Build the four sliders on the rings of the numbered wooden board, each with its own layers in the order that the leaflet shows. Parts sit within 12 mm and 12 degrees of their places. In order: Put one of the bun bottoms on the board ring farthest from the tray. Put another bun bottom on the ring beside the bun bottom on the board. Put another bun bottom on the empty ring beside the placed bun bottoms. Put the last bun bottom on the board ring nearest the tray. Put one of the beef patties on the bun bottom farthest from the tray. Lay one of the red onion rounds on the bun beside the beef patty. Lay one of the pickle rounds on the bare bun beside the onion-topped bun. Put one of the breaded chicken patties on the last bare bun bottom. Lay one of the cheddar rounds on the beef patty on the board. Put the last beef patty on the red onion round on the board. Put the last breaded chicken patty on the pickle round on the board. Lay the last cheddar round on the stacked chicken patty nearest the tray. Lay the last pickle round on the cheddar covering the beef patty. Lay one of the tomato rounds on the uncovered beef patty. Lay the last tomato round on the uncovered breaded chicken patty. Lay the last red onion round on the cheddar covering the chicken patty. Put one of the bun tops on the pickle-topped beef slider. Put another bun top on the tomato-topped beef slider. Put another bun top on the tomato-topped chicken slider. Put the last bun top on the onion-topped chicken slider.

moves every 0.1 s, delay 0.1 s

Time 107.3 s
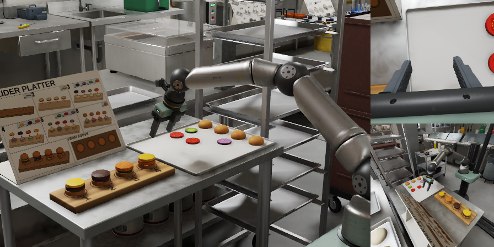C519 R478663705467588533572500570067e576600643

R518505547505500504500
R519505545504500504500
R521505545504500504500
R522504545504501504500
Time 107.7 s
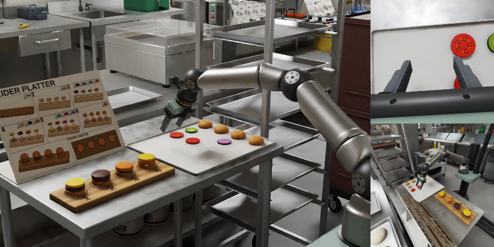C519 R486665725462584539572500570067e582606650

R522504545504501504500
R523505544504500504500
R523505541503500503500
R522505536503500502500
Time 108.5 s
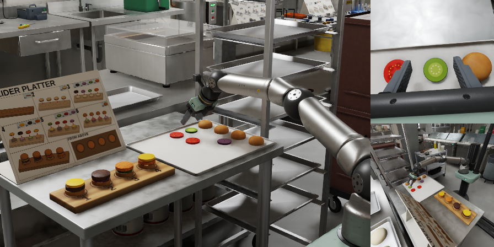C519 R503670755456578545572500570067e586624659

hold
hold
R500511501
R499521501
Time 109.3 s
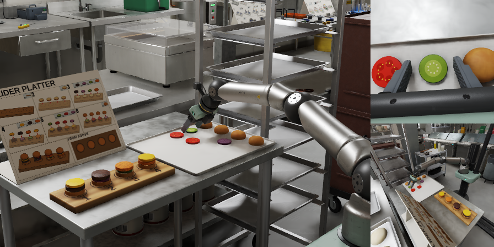C519 R503678756456578545572500570067e587627660

R500500500
hold
R500500500500500500479
hold
hold
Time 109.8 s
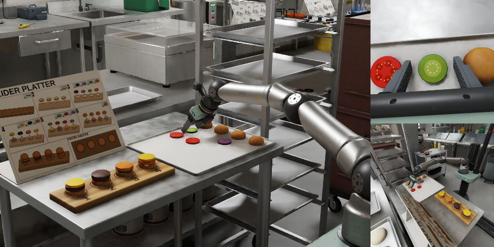C519 R503678756456578545572500570059e587628660

hold
R500498500
R500486500
R500476500
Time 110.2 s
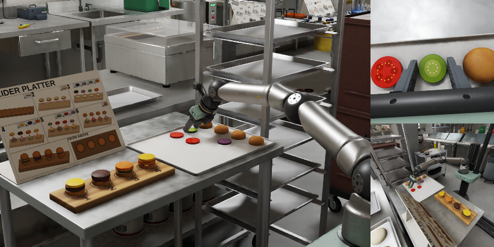C519 R503678756457578545572500570046e587627660

R500482500
R500495500
hold
hold
R493499491
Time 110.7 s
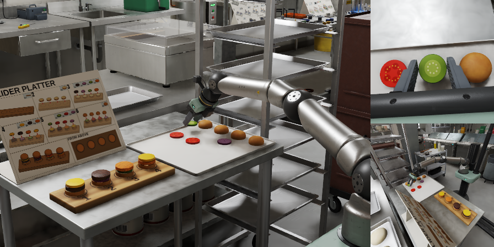C519 R503671756456578545572500570046e586625659

R486498482
R479496472e499477492
R474497466
R470496460
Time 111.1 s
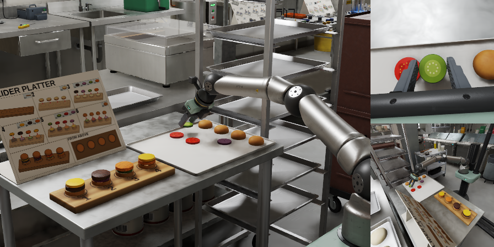C519 R497671749456578545572500570046e586619658

R469496458
R469496457
R469496456
R470496456
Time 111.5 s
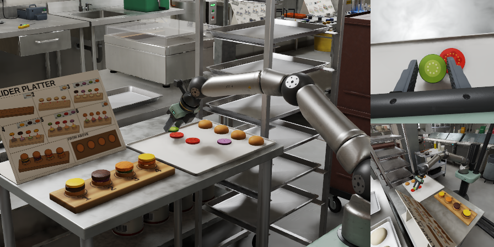C519 R484669730456578545572500569046e582609651

R470496455
R471496456
R471496456
R471495455
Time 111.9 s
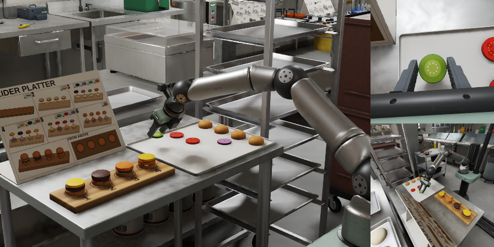C519 R471667711456578545572500569046e575602643

R472496454
R473496455
R472496455
R473496454500499500500
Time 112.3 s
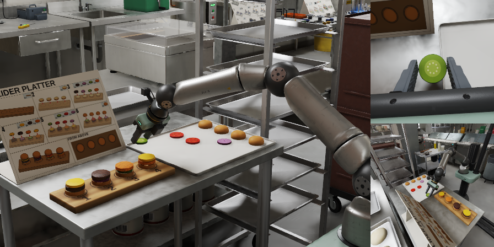C519 R458665691457578545572500569046e566598634

R474496454
R474496453
R474495453
R475495453
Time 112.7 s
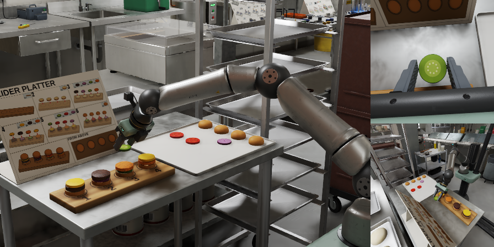C519 R446663670456578545571500570046e558597625

R476496453
R476497453
R476496453
R476496452
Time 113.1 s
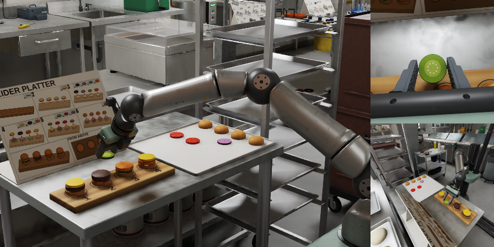C519 R435662649456578545571500570046e550598615

R477496452
R478496452
R479497453
R482505459
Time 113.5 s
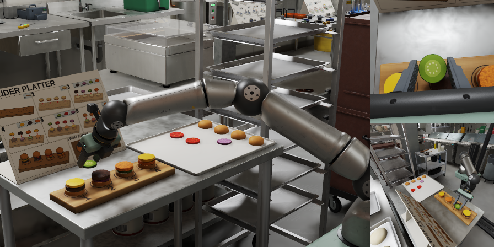C519 R425660628456578545571500570046e541603603

R486512469
R492515483
R497513494
R500507500
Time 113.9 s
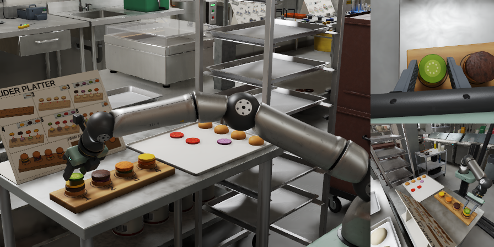C519 R419664614456578545571499570046e535610594

hold
R500500500
hold
R500500500500500500520
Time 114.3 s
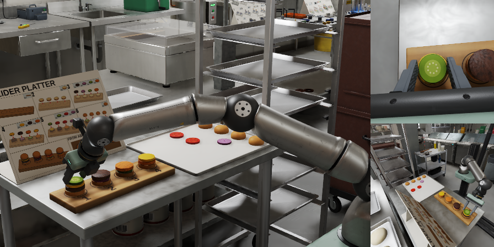C519 R419666614456578545571500570046e534610594

hold
hold
hold
R500498500
R502490502
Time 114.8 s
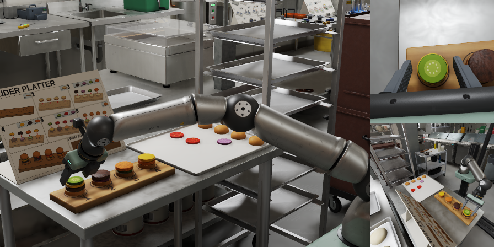C519 R419666614456578545571500570066e534610594

R505482507
R514482519499500500500e513479511
R522488530498500499500
R528495537498500498500
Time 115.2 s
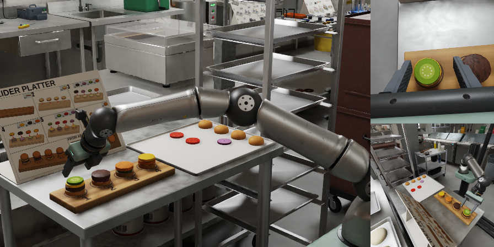C519 R422660618456578545571500570066e538605597

R531502540498500498500
R532505541498500498500
R532504541497500497500
R531505541497500497500
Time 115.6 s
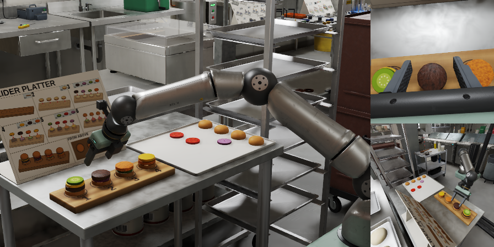C519 R435659635458580543571500570066e549595609

R531505542497500497500
R531504542497500497500
R532505542497500497500
R532504542497500497500
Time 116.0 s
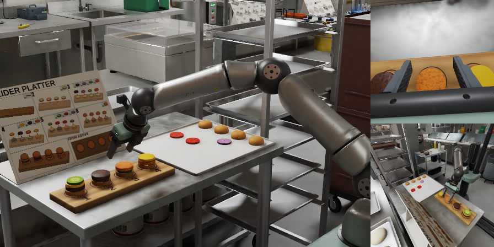C519 R449661654462584539571500570066e559591620

R531504541497501497500
R531505542497501496500
R531505542497500496500
R531505542496500497500
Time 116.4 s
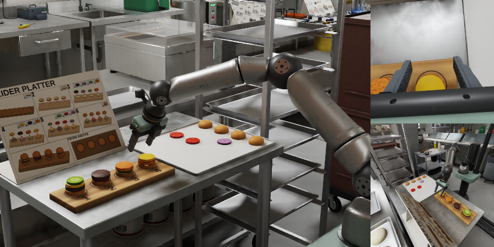C519 R463663672466587535572499570066e568591629

R532505541496500497500
R532505541497500497500
R532504542498500497500
R532505542497500497500
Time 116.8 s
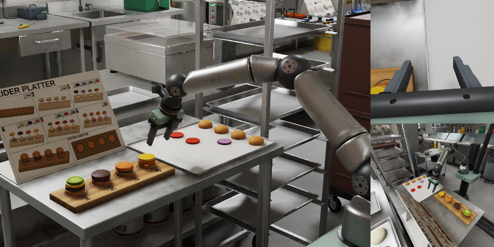C519 R477665691470590531572500570066e577594639

R531505542497501498500
R531505542498501498500
R531504541498500498500
R529505538498500498500
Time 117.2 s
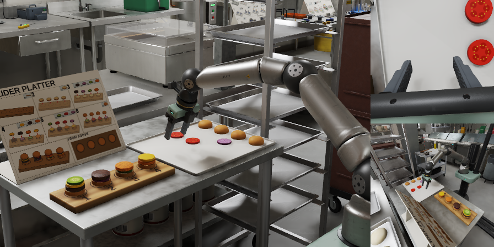C519 R491667709474593527572500569066e583600647

R527505535499500498500
R521506527
R514507519
R507504509
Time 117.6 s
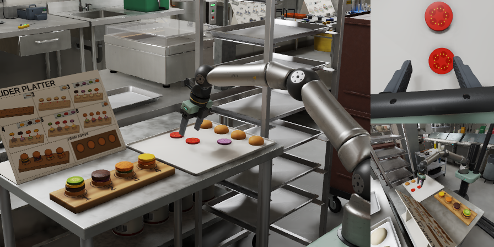C519 R503670724476594525572500570066e587607652

hold
R500499500500500500500
hold
hold
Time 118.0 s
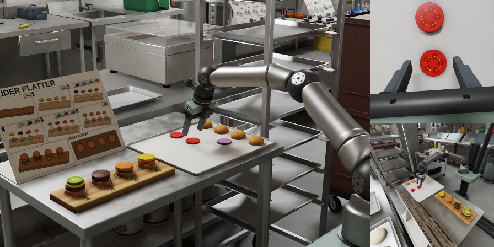C519 R505671727476594525572500570066e587608653

R499511500
R499521501
R500521501
R500514500
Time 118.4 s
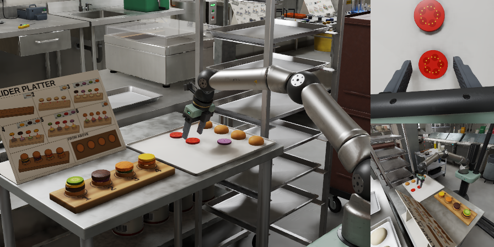C519 R504675727476594525572500570066e587610654

hold
R500502500
hold
hold
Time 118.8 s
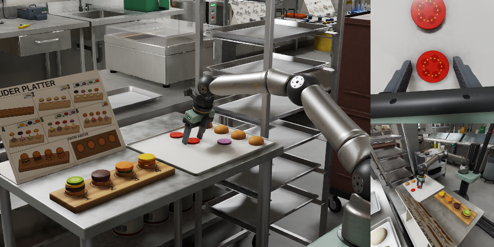C519 R504679727476594525572500570066e587611655

R499500500500500500484
hold
R500500500
hold
R500498500
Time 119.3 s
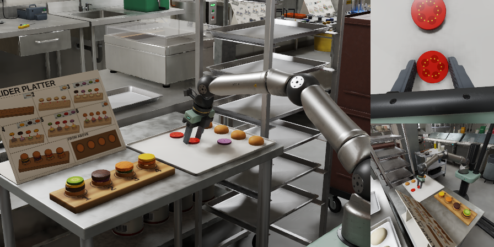C519 R504679727476594525572500570051e587611655

R500486500
R500476500
R500482499
hold
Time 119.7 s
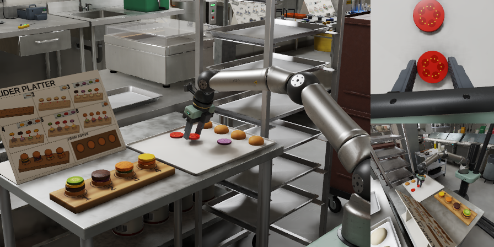C519 R504673727476594525572500569051e587609654

R500500500
hold
R499498500
R496492495
